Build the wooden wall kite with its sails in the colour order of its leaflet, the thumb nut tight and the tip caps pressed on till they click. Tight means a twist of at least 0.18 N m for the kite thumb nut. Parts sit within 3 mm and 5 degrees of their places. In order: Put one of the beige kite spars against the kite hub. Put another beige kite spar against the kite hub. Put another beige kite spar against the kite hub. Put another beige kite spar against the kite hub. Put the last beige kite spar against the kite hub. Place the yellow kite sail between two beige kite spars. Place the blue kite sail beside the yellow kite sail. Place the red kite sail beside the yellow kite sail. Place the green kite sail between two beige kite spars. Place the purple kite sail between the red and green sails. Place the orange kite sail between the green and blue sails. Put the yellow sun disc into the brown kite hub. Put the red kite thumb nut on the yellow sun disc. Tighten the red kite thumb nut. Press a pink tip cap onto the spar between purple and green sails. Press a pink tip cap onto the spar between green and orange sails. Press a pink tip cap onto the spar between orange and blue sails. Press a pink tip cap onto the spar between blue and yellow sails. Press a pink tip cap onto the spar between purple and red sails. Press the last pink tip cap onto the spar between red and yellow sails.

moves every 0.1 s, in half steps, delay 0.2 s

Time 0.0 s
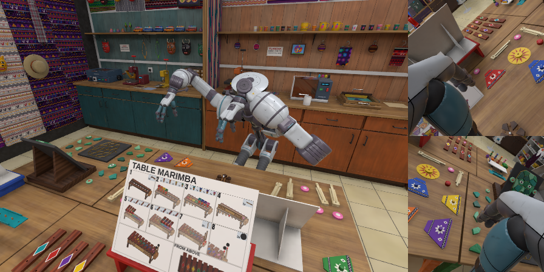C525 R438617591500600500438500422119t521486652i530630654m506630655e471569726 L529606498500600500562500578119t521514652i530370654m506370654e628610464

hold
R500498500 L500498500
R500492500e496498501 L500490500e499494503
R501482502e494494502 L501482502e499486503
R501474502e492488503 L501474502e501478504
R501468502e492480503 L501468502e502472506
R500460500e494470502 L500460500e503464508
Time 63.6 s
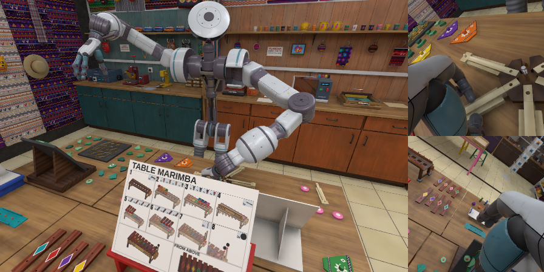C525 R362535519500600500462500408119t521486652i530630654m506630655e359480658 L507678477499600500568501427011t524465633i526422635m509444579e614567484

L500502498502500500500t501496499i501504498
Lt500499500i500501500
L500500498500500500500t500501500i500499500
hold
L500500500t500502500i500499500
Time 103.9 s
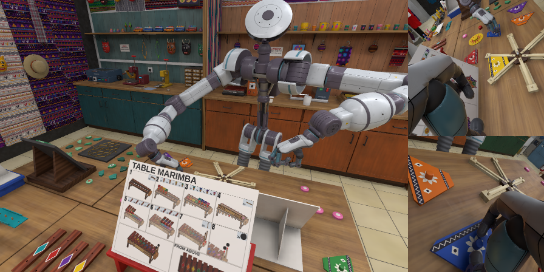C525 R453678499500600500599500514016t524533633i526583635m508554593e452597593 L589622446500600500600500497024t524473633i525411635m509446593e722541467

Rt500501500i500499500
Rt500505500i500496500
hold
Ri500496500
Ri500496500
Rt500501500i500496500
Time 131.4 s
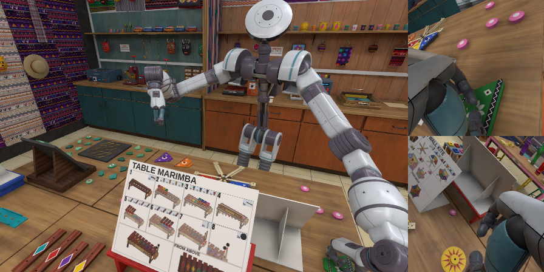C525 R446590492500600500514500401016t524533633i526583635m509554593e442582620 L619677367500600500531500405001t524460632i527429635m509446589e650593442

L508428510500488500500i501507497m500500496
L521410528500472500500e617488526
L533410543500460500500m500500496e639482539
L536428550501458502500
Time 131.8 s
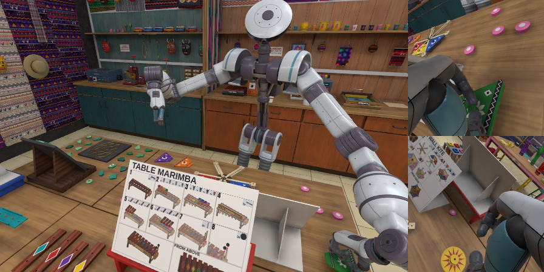C525 R446590492501600500514500401016t524533633i526583635m509554593e442582620 L620664369501600499540499408001t524459633i527429636m509446584e665592445

L533446547501456504500m500500497
R498504501 L530460546501458504500m500499498
L521468543501462504500
L514474542501468504500m500498498
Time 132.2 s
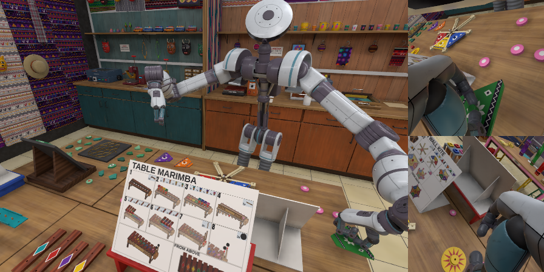C525 R446590493501600500514500401016t524533633i526583635m509554593e442582620 L628651380501600499566498425001t524459633i527429636m509446580e690587455

L511480541501470504500
L511480541501472502500
L502482544501472502500
L488486554501472504500e550506554
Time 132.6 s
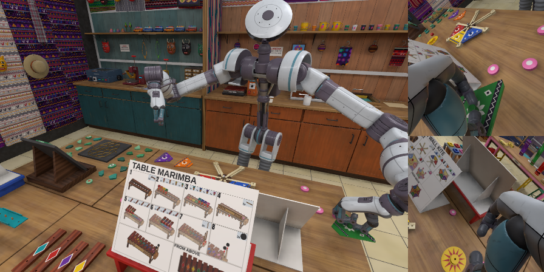C525 R446590493501600500514500401016t524533633i526583635m509554593e442582620 L630646388501600499581498441002t524459633i527429636m509444578e706581463

L479492563501472504500e533548565
L479496568501472502500e521574573
L465496577500472500500e519568574
L448504594500470500500
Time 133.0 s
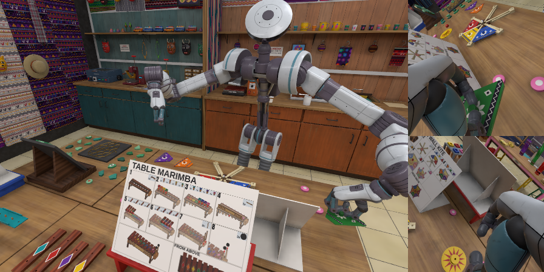C525 R446590493500600500514500401016t524533633i526583635m509554593e442582620 L627643401500600499591499459002t524459633i527429636m509444578e714587476

L432506603501472502500
L426510603501476502500
L421516603501480502500
L420518601501482502500
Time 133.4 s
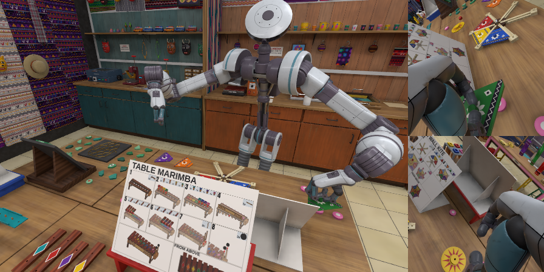C525 R446590493500600500514500401016t524533633i526583635m509554593e442582620 L614645421501600499598499478002t524459633i527429636m509444578e718597489

L420520599501482502500
L420518599501482502500
L418518599499480503500e479550536
L418518599499480503500e469558537
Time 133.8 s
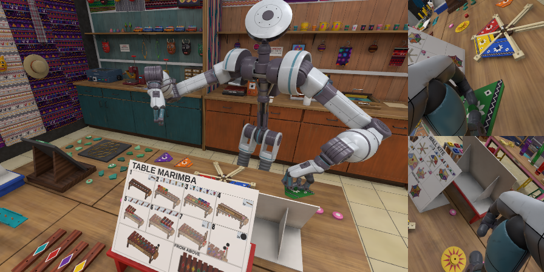C525 R446590493500600500514500401016t524533633i526583635m509554593e442582620 L598648443501600500600499492002t524459633i527429636m509444578e717604496

L419518601501482502500e461566538
L419516601501482502500e454570541
L420518601501482502500e444576549
L420516599498482501500e435580554
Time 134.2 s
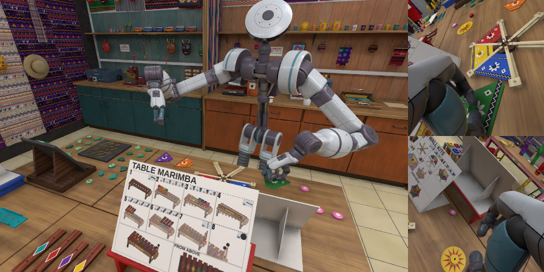C525 R446590493500600500514500401016t524533633i526583635m509554593e442582620 L581652464501600500600499506002t524459633i527429636m509444578e709617504

L420516599498482501500t500494498i502507495e426582564
L419518601500482500500e418582572
L419516601501480502500e415576581
L420518601501480502500e412568591
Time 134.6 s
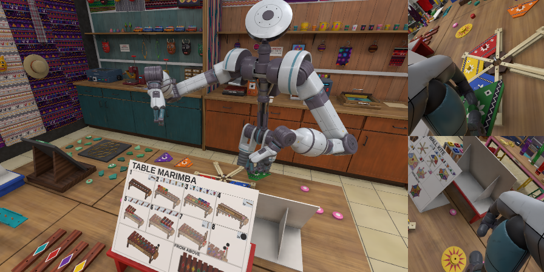C525 R446590493500600500514500401016t524533633i526583635m509554593e442582620 L564656485501600500598499519002t524459633i528429635m509444578e694634517

L422522598498482501500e413560597
L422522598498482501500
L425532597500484500500
L431540588500484500500
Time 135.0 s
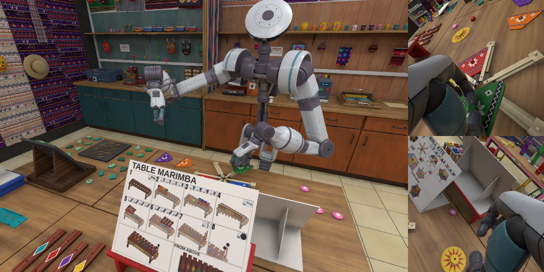C525 R446590493500600500514500401016t524533633i526583635m509554593e442582620 L547660505500600500594500533002t524459633i528429635m509444578e675647537

L452546561498490501500
L477546530498496501500
L497534508
hold
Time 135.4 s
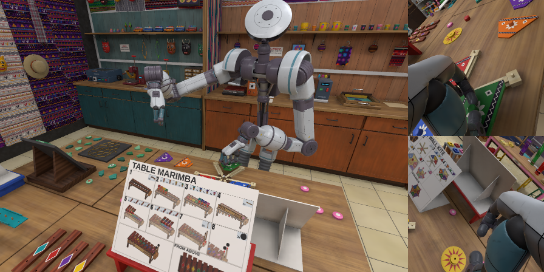C525 R446590493500600500514500401016t524533633i526583635m509554593e442582620 L537669519501600499591500541002t524459633i528429635m509444578e667650552

hold
hold
L496502501504496505500
L493502503507494506500
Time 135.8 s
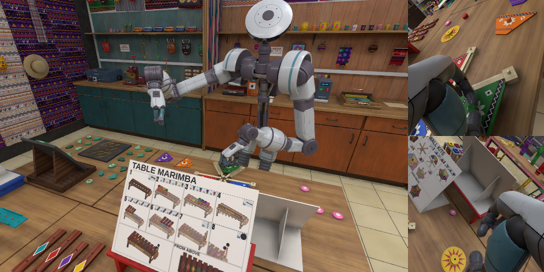C525 R446590493500600500514500401016t524533633i526583635m509554593e442582620 L537671519500600500591500541002t524459633i528429635m509444578e668650552

L493502503507494506500
L494502500504496505500
L498508501501498504500
L500514500
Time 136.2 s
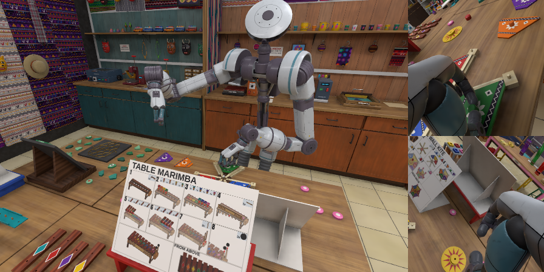C525 R446590493500600500514500401016t524533633i526583635m509554593e442582620 L535671520496600504590502544002t524459633i528429635m509444578e668650555

L500512496
L499506492
L498506494496500501500
L498508501491500504500
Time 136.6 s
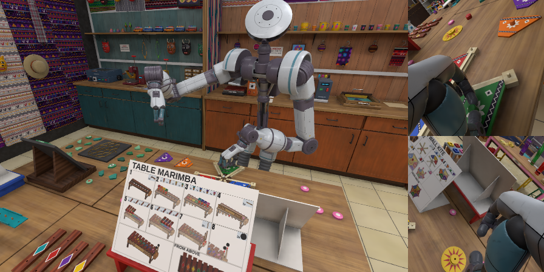C525 R446590493500600500514500401016t524533633i526583635m509554593e442582620 L535673518495600504590503544002t524459633i528429635m509444578e669649554

L500508504489500504500
L502506506491500504500
hold
hold
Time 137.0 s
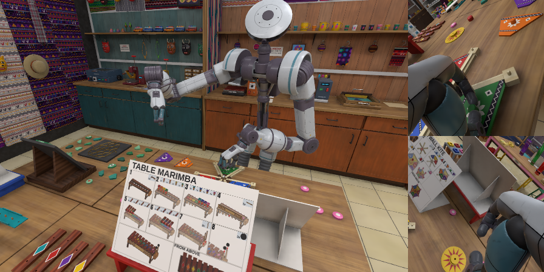C525 R446590493500600500514500401016t524533633i526583635m509554593e442582620 L535674519493600497589508544002t524459633i528429635m509444578e671648557

hold
Lt501497499i500504498
Lt500499500i500500501
L498502501t500501500i500499500
hold
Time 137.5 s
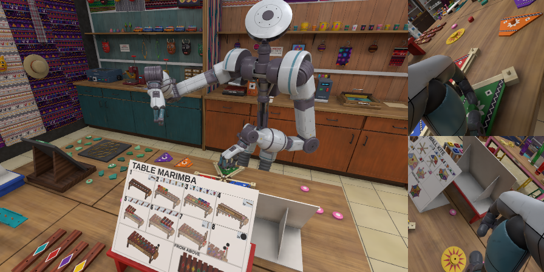C525 R446590493500600500514500401016t524533633i526583635m509554593e442582620 L535674519493600497589508544003t524460633i528428635m509444578e671648557

Lt500502500i500499500
L500500500i500498500
L500494500t500506501i499494500m500500501
L498486501499502498500t501510502i499489500m500501506
L493464503499504498500t500507501i498491500m500501507
L481446505501510497500t501502500m500500507
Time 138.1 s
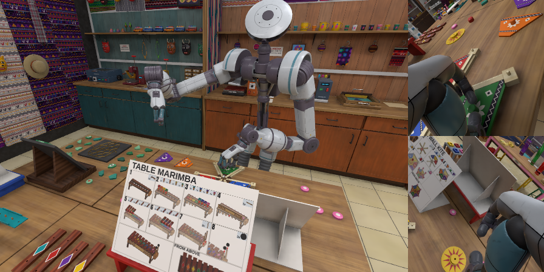C525 R446590493500600500514500401016t524533633i526583635m509554593e442582620 L535673519493600497590508544012t524466633i527421635m509444580e670649557

L442448517501528497500t500498499i499499500m500500507
L406462527501546497500m500500506
L382480534503556497500t500499500m500501505
L375492537503560497500
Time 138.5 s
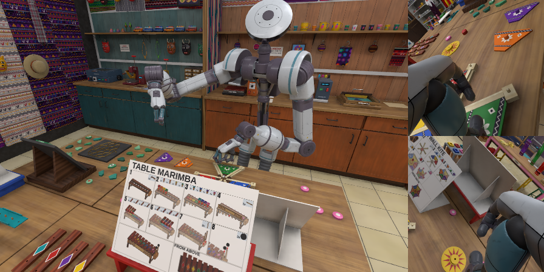C525 R446590493500600500514500401016t524533633i526583635m509554593e442582620 L524663523494600497596507526016t524467633i526416635m509445590e657653546

L376498540503562497500
L376498540504560499500m500500501
L376498540504554499500
L376498538504546499500e362478458
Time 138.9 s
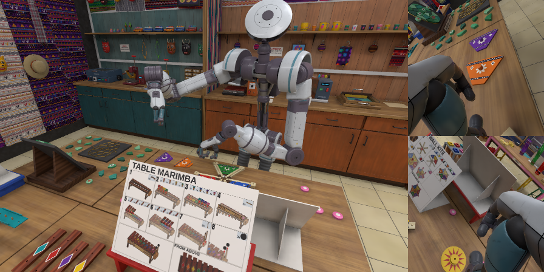C525 R446590493500600500514500401016t524533633i526583635m509554593e442582620 L499662531497600499599503483015t524467633i526416635m509446592e629654526

L376500540502536499500
L374500541502528499500
L375500543502520499500e376456459
L374498541500512500500e379438428
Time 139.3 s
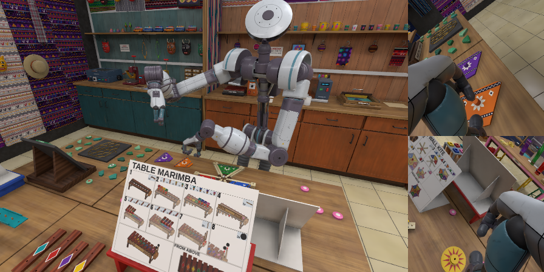C525 R446590493500600500514500401016t524533633i526583635m509554593e442582620 L473662540499600500590501457015t524467633i526416635m509446593e601649519

L376500538500508500500e379420413
L377500538500506500500e377406418
L383506536501506502500e384402437
L393514534e398408462
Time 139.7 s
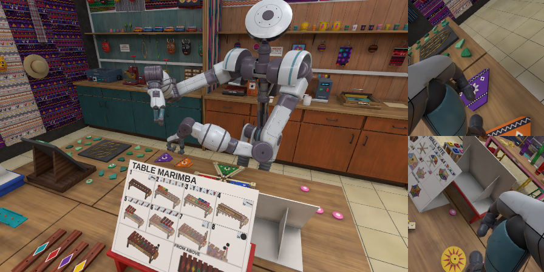C525 R446590492500600500514500401016t524533633i526583635m509554593e442582620 L447662549501600499586499450015t524467633i526417635m509446593e574632504

L427526523503502503500e431434477
L461532510503502503500e464462484
L487524501e489486489
hold
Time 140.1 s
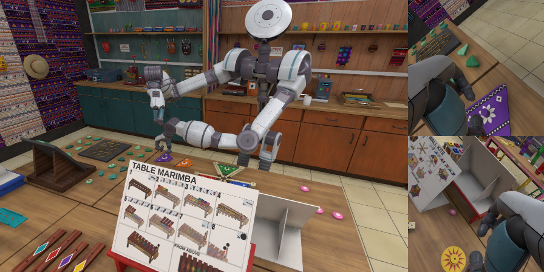C525 R446591493500600500514500401016t524533633i526583635m509554593e442582620 L431667554501600499585498447015t524467633i526417635m509446593e557617498

hold
L501502502
hold
hold
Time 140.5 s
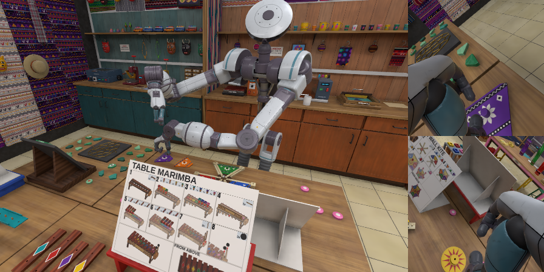C525 R446590493500600500514500401016t524533633i526583635m509554593e442582620 L431668554500600500585500447015t524467633i526417635m509446593e557617497

hold
L498500501
hold
hold
hold
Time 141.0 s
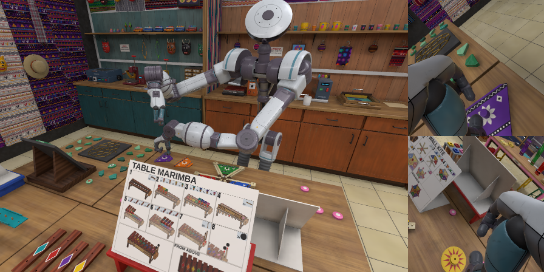C525 R446590493500600500514500401016t524533633i526583635m509554593e442582620 L431668554500600500585500447015t524467633i526417635m509446593e557617498

L503510501e500498494
L503520503e498494490
L503530503e497488486
L501534502e494484483
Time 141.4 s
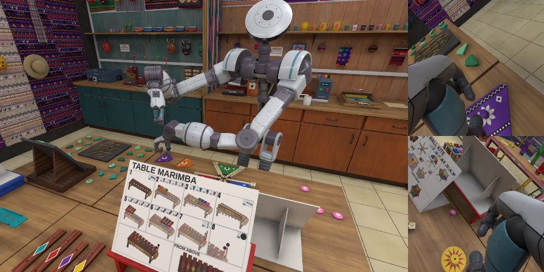C525 R446590493500600500514500401016t524533633i526583635m509554593e442582620 L431670554500600500585500447015t524467633i526417635m509446593e557616497

L500530500e494484485
L502522499e496490489
L500508500e498492494
hold
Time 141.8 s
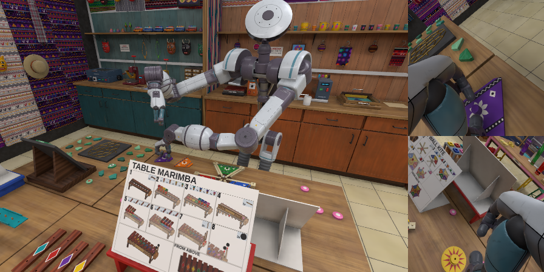C525 R446590493500600500514500401016t524533633i526583635m509554593e442582620 L431676555500600500585500447015t524467633i526417635m509446593e556613494

L500500500
hold
hold
hold
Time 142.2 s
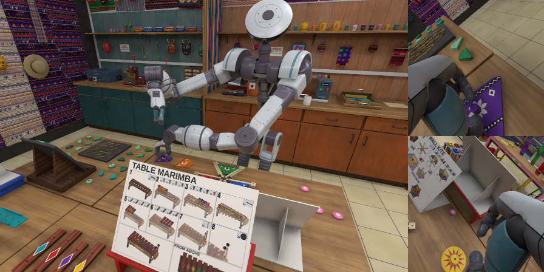C525 R446590493500600500514500401016t524533633i526583635m509554593e442582620 L431676555500600500585500447015t524467633i526417635m509446593e556613494

hold
L502500499
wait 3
Lt500497500i500503500
Lt500495500i501505500
hold
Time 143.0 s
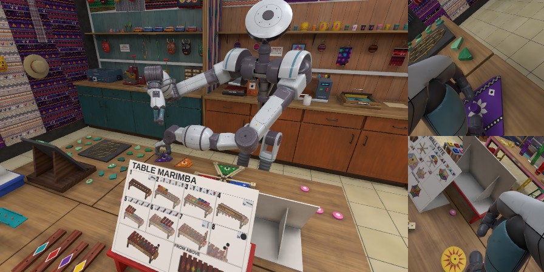C525 R446590493500600500514500401016t524533633i526583635m509554593e442582620 L431676555500600500585500447014t524466633i526417635m509446593e556613494

Li501505500
Li500505500
Lt500499500i500505500
Lt500498500i500505500
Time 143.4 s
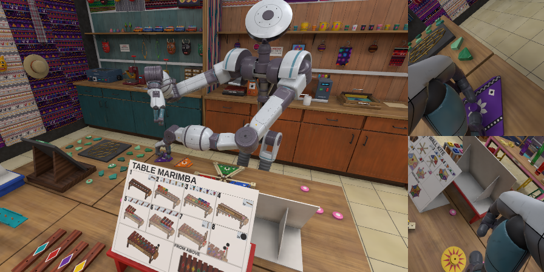C525 R446590493500600500514500401016t524533633i526583635m509554593e442582620 L431676555500600500585500447006t524462633i527424635m509446593e556613494

Lt500497500i501505500
Lt500496500i501505500
Lt500499499i500501499
L500502500t500497498i500503498m500500497
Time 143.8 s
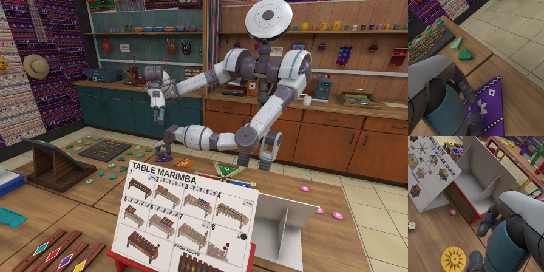C525 R446590493500600500514500401016t524533633i526583635m509554593e442582620 L431676555500600500585500447002t524460634i527428636m509446593e556613494

Lt501494496i501505496m500501496
L500486500e494486485
L501458497t501493497i501507497m500500496e485456461
L518436487500502500500m500500496e492434428
L551430470500508500500t500494499m500500496e520444411
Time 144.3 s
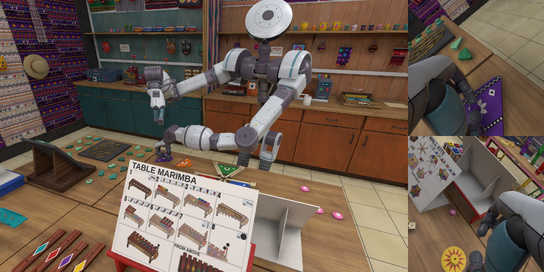C525 R446590493500600500514500401016t524533633i526583635m509554593e442582620 L431674555500600500585500447001t524459632i527429635m509446589e555609490

L582446456502512499500m500500496e553472409
L602468447502514499500e576490413
L608484442501516497500m500500496
L611498443501518497500
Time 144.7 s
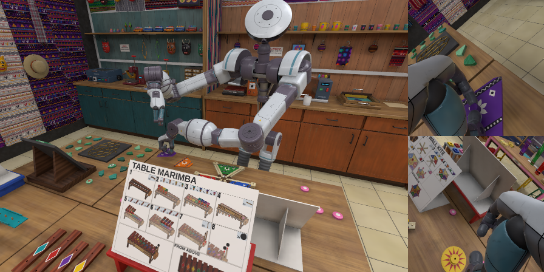C525 R446590493501600500514500401016t524533633i526583635m509554593e442582620 L443662548499600500582501443001t524459633i527429635m509446584e564602471

L611502443501516497500t501493497m500499497e598508437
L610502441501516497500e603508444
L612502440500516496500e601496445
L610500441500518496500
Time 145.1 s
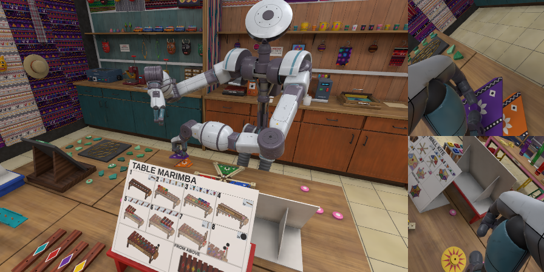C525 R446590493500600500514500401016t524533633i526583635m509554593e442582620 L466661536498600499575501434001t524459633i527429635m509445580e585603457

L610502441501518497500
L611504443501516497500
L607512444501516497500
L598524448501514497500
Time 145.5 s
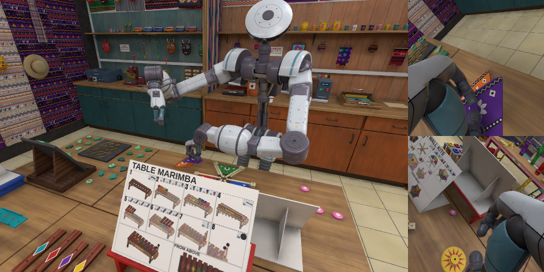C525 R446590493500600500514500401016t524533633i526583635m509554593e442582620 L489661524498600499566501425001t524459633i527429635m509445579e606599447

L575536461501510497500
L542544480500506496500e533500496
L513536495
L500518500
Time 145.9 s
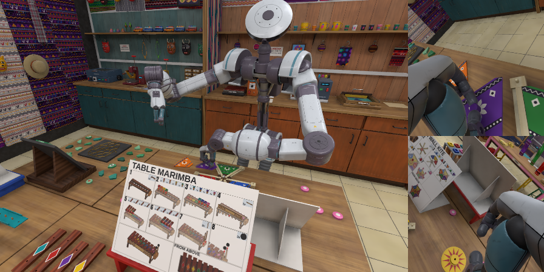C525 R446590493500600500514500401016t524533633i526583635m509554593e442582620 L507666514499600500560501420001t524459633i527429635m509445579e621598443

hold
hold
hold
hold
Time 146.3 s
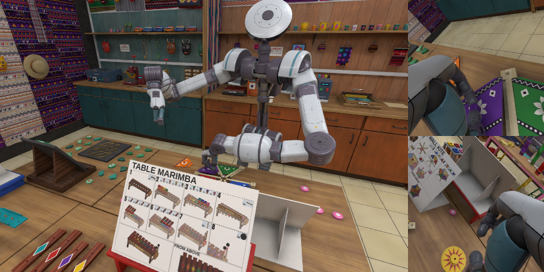C525 R446590493500600500514500401016t524533633i526583635m509554593e442582620 L507670514500600500559500419001t524459633i527429635m509445579e621598444

L502500499506498504500
L503502501509498507500
L506502500512496508500t502494498m500499499
L506502500512496508500
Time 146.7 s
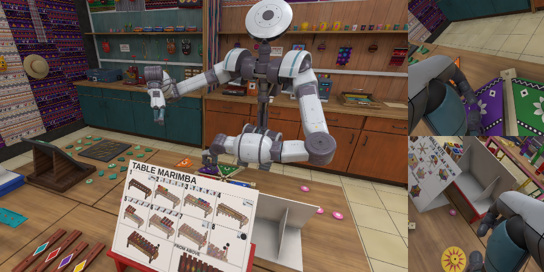C525 R446590493500600500514500401016t524533633i526583635m509554593e442582620 L508670514498600502560503420001t524459633i527429635m509445579e624599444

L506506500509496507500
L502508499506498504500
L500510500505498502500
L500514500
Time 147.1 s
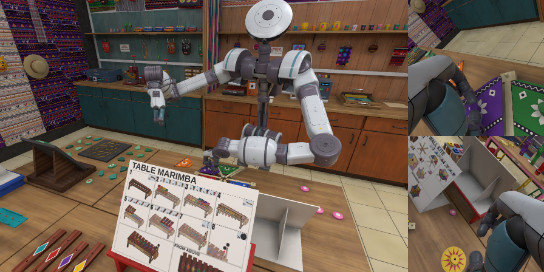C525 R446590493500600500514500401016t524533633i526583635m509554593e442582620 L509671515493599509561512422002t524459633i527429635m509444579e629601445

L504512499
L504506494498500501500
L502506495495500498500
L499508498493500494500
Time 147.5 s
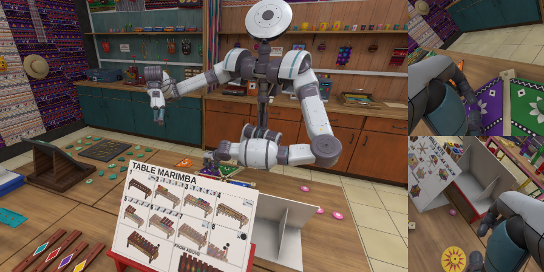C525 R446590493500600500514500401016t524533633i526583635m509554593e442582620 L509673514492599511562513423002t524459633i527429635m509444579e630602445

L496508501493500492500
L496508501493500494500
L499504503494500496500
L501504502
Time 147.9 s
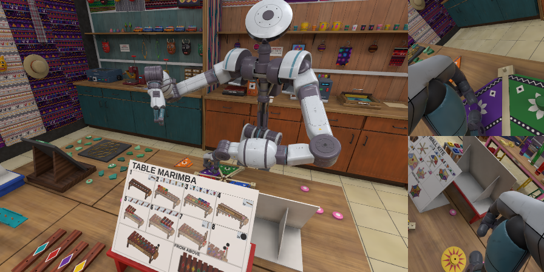C525 R446590493500600500514500401016t524533633i526583635m509554593e442582620 L509674514496600506562507422002t525459633i527429635m509444579e626602445

hold
L500504500
Lt501495499i501505498
Lt500498499i500502499
L500502500t500501500i500499500
